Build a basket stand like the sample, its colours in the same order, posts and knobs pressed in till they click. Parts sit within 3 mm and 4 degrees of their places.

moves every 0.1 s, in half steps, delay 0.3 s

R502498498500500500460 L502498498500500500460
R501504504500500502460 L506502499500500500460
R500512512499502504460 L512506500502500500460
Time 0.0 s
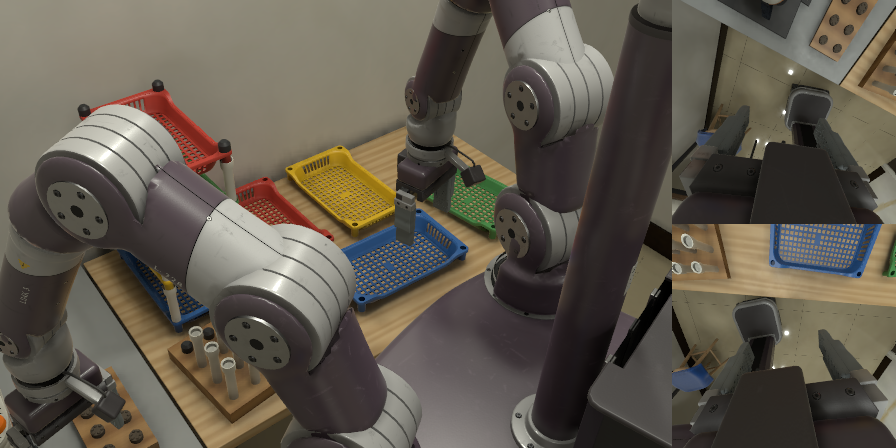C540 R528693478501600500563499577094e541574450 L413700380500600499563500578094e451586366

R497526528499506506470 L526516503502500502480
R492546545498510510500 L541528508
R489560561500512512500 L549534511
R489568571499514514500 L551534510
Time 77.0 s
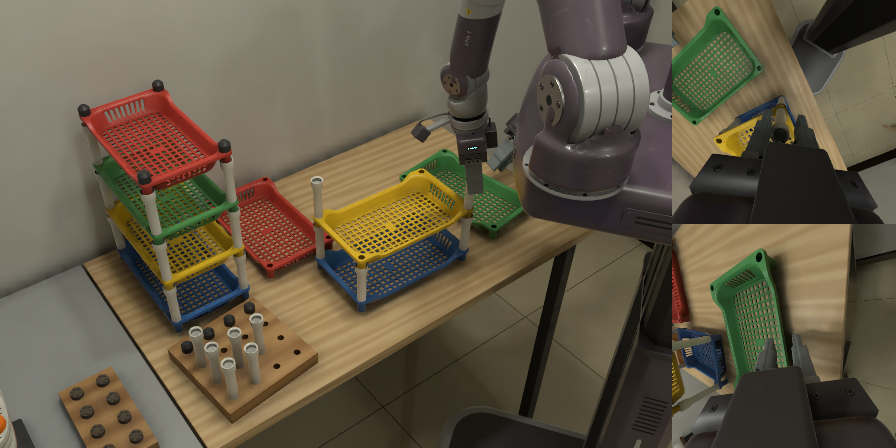C540 R581751596442581492562550560025e613636590 L556713528517599499495500400033e552591504

L495470497
L489452496
L482442492499496502500
L459452479501492503500
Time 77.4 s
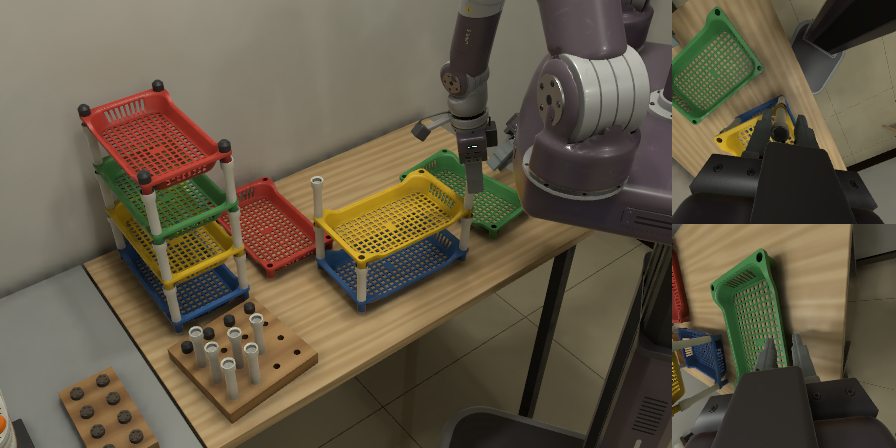C540 R581751595442581492562550560025e613636590 L556712528517599499496500400033e552590504

L437468465501488503500
L418488449498486503500
L407506441498486503500
L404518439498484503500
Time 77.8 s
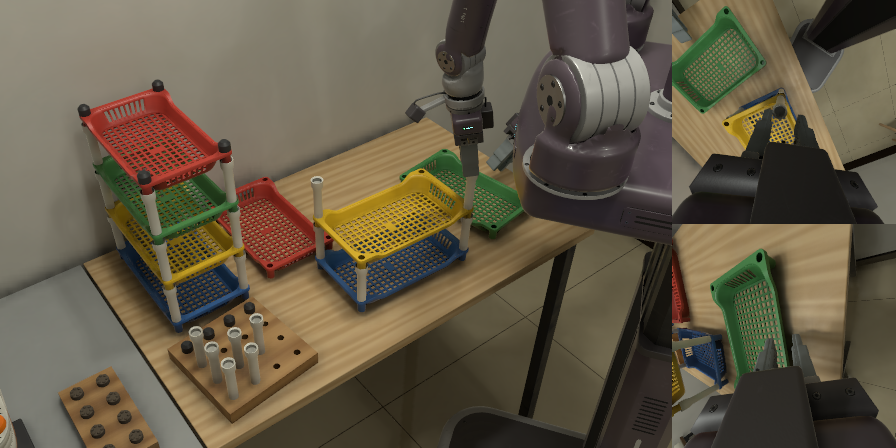C540 R581751595442581492562550560025e613636590 L551701527516599500498501400033e550580499

L406524438497482505500
L408530439499482506500
L408536439499482506500
L411540438497480505500
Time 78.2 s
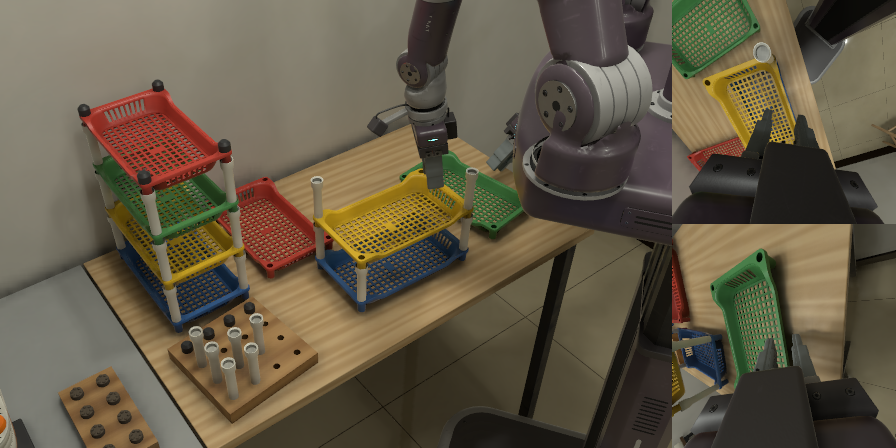C540 R581751595442581492562550560025e613636590 L532701515515599502509500400033e538580492

L414542437497480505500
L414544437499480506500
L413544439498480508500
L414542437498478508500
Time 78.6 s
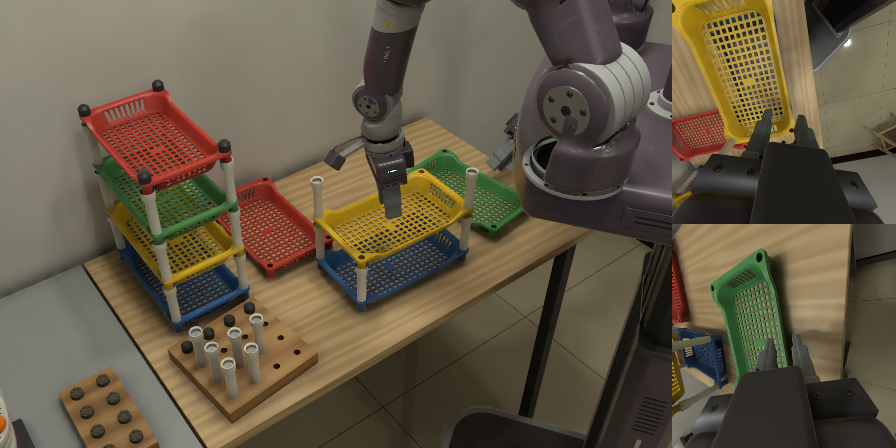C540 R581751595442581492562550560025e613636590 L513708503512599502523500403033e524586485

L414540437498476508500
L412538436496476507500
L410536436496476507500
L409532437496476507500e447538459
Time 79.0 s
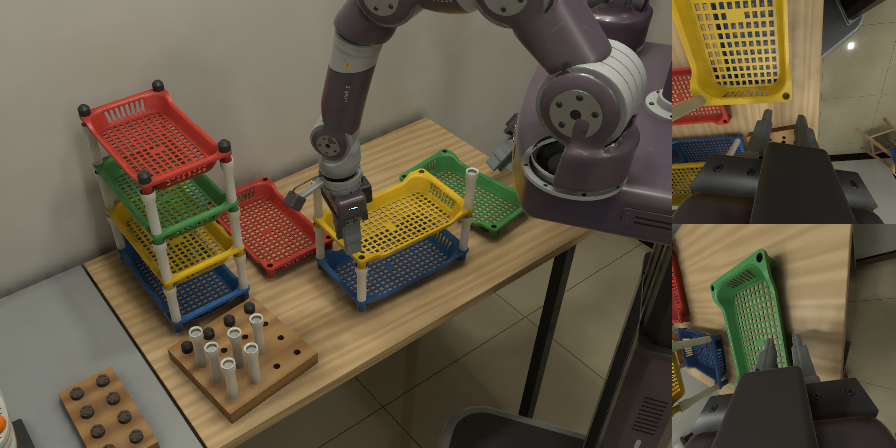C540 R581751595442581492562550560025e613636590 L495718490508600503537500407033e512595476

L409528437498476508500e449540460
L414526440497476505500
L422522447497478505500
L440514459497482505500
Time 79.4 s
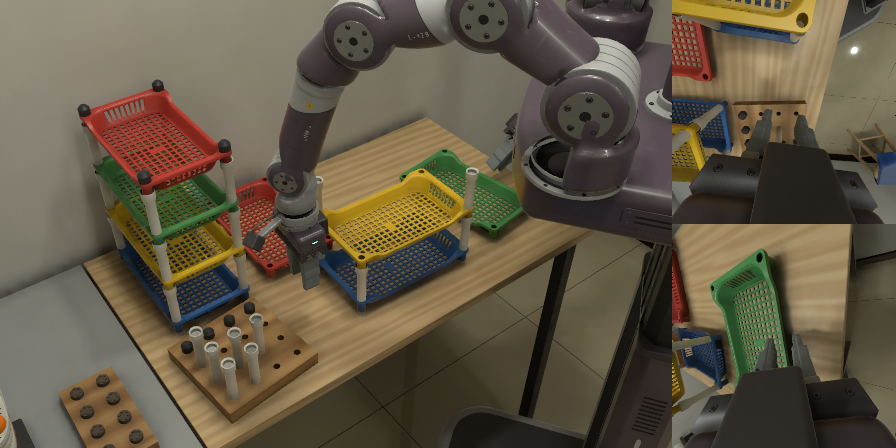C540 R581751595442581492562550560025e613636590 L476725477504600502553499415033e501604467

L462508474497490505500
L483504486498494503500
hold
L501500498
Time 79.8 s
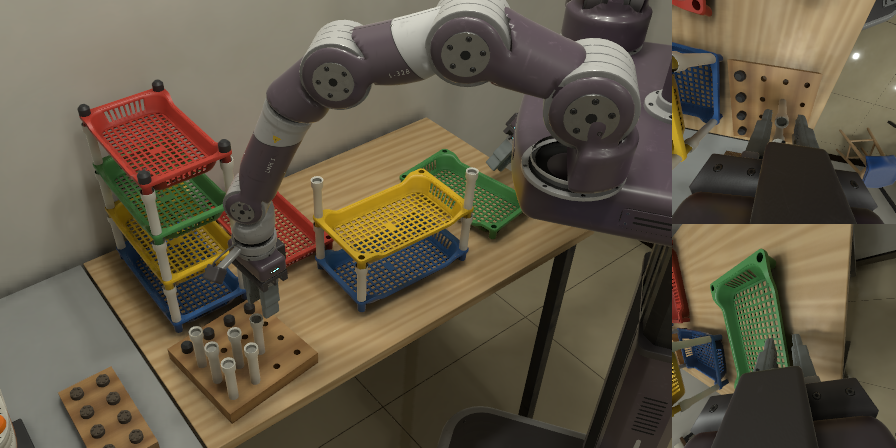C540 R581751595442581492562550560025e613636590 L460730467501600500566500425033e495613459

hold
hold
hold
hold
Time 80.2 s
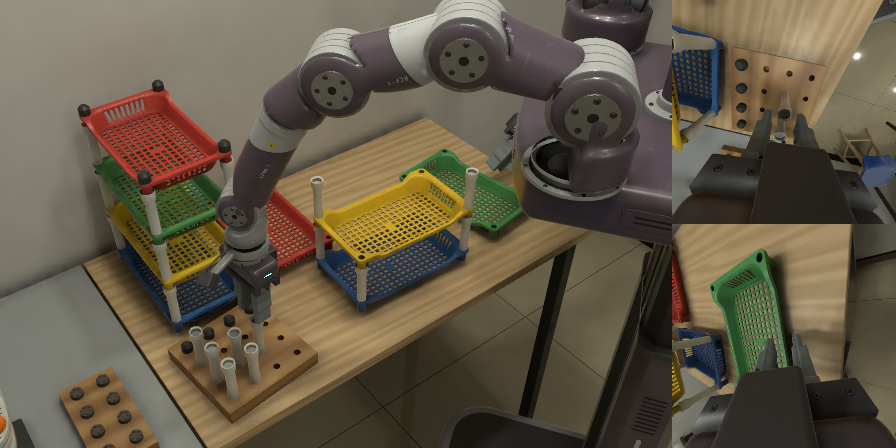C540 R581751595442581492562550560025e613636590 L457731465500600500568500426033e495615458

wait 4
L504508497
L505520496
L505536496
L502546497502500501500
L502542497
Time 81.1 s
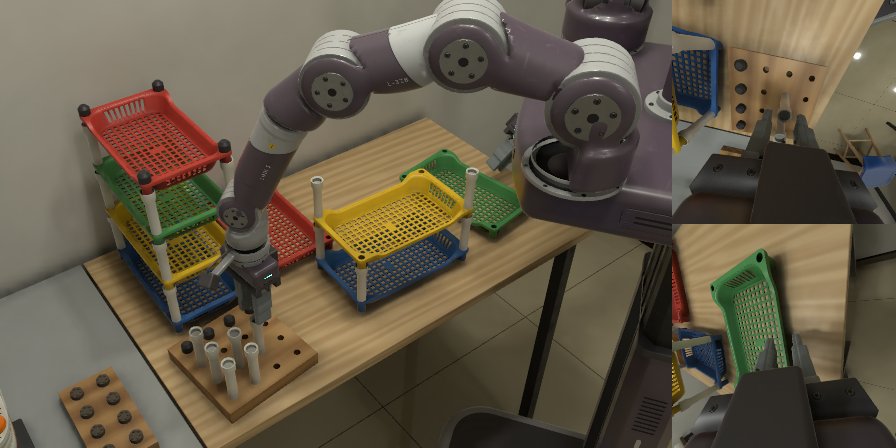C540 R581751595442581492562550560025e613636590 L458732465500600499568500426033e495615458

L501528498
L501514498
hold
hold
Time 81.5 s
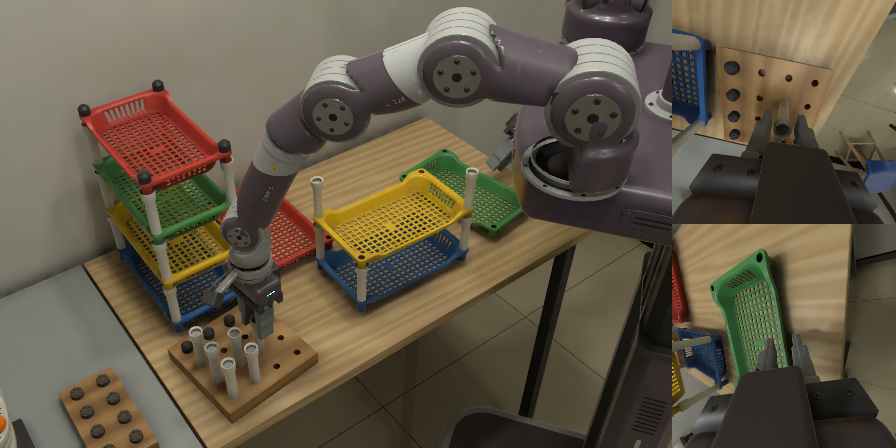C540 R581751595442581492562550560025e613636590 L458741465500600500568500426033e495624458

L501498498500500500466
hold
L501498498
hold
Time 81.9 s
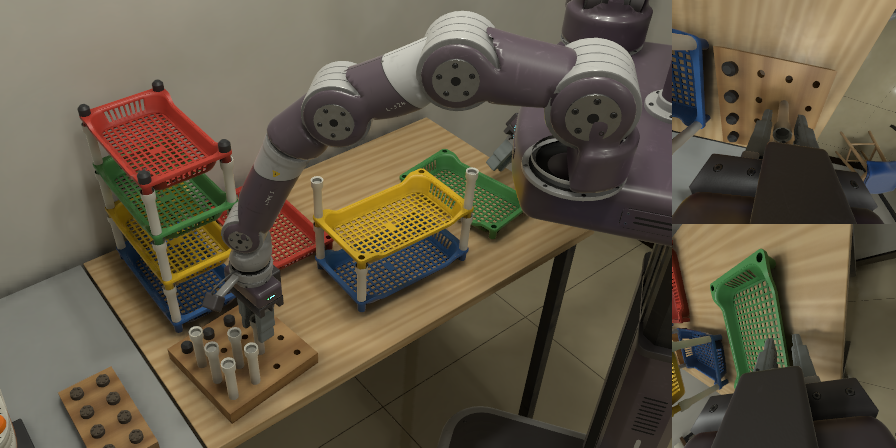C540 R581751595442581492562550560025e613636590 L458742465499600500568500426029e495626458

L502496497
L502484497
L503470499
L504460500
L509454505501498498500
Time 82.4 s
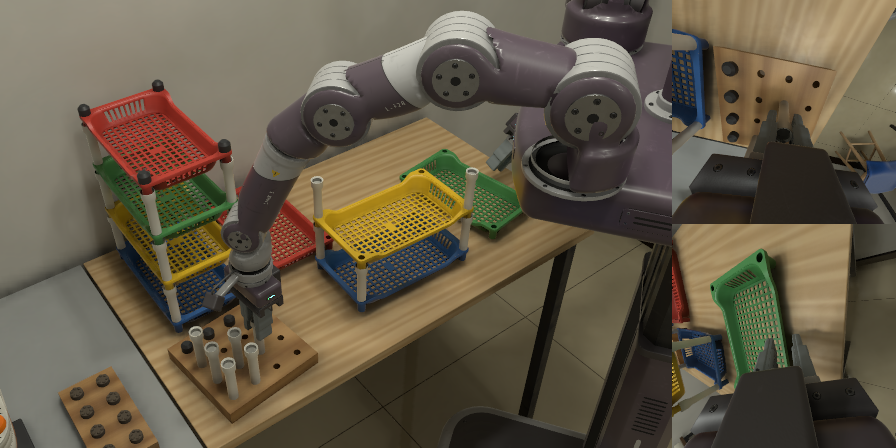C540 R581751595442581492562550560025e613636590 L458742465500600500568500426022e495625458

L520448521501492498500
L536442539501486498500
L547436554501484498500
L556432564501482498500
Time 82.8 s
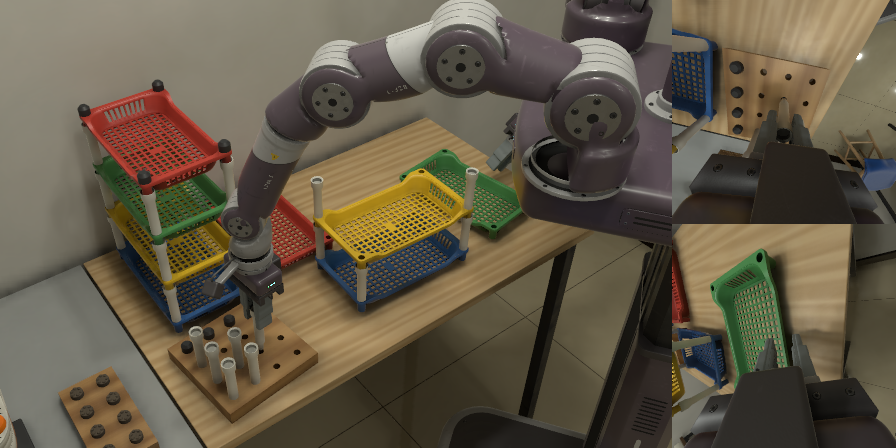C540 R581751595442581492562550560025e613636590 L459734466499600500568501427022e495617458

L560434568501482498500
L561436571501482498500
L561440571501482498500
L564446573499480497500
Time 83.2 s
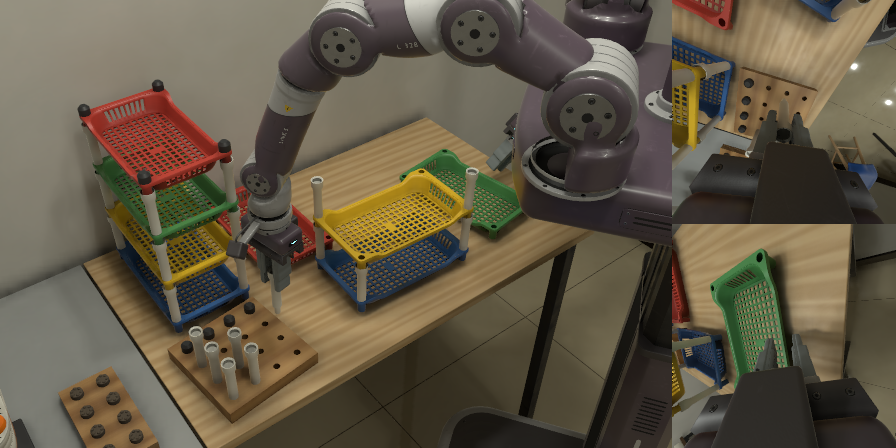C540 R581751595442581492562550560025e613636590 L467721477499600501576501435022e499602466

L565452576501480498500
L569458578502482497500
L572468580502482497500
L573478582501480498500
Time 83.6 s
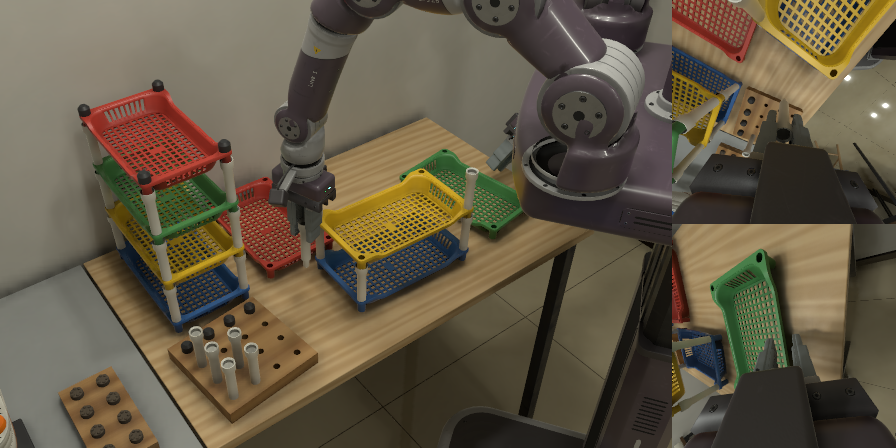C540 R581751596442581492562550560025e613636590 L480708492499600500585501447022e509589477

L572484584501480498500
L572488584501482498500
L574490585501482498500
L575492583503482499500
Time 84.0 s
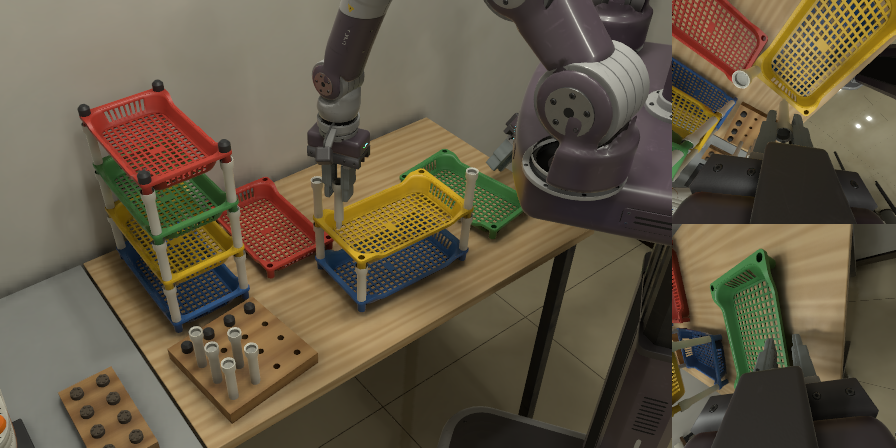C540 R581751595442581492562550560025e613636590 L494701510499600500591501459022e520583487

L575496583503480499500
L575500583502480497500
L574504585502482497500
L572510584501482498500
